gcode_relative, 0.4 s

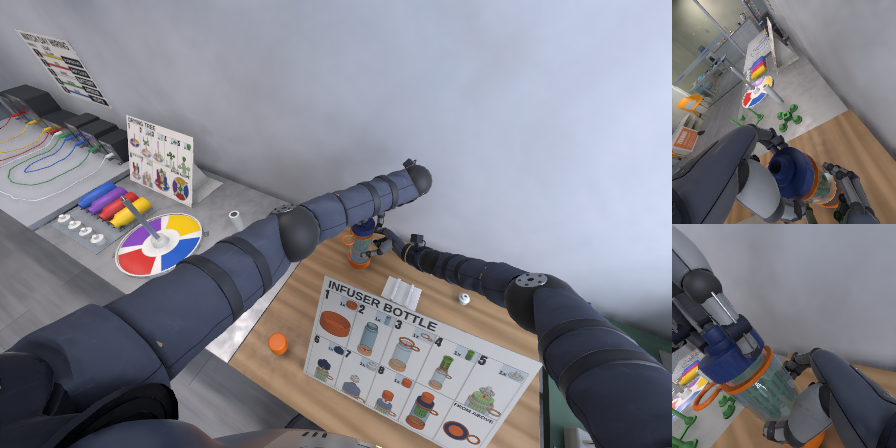R 625 23 93, -15 91 -39, 99 16 0, 62, tips 15 7 124, 24 85 125, 6 84 125, -10 43 56, -22 42 51. L 621 31 197, 0 0 -100, -12 -99 0, 70, tips 15 -4 124, 24 -89 126, 6 -89 125, -10 -40 66, -21 -39 60. Base. Camera 126 15 752, 65 13 -75, 20 -98 0

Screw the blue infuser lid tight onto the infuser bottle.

T1 G91 G1 X0.0 Y0.0 Z0.0 A0.0 B0.0 C0.0 S47.4
T2 G91 G1 X0.1 Y-0.4 Z0.1 A0.1 B-0.1 C-2.2 S50.3
T2 M100 (thumb) 0.2 -2.7 0.0
T2 M100 (index) 0.0 0.1 -0.1
T2 M100 (middle) -0.1 1.7 0.1
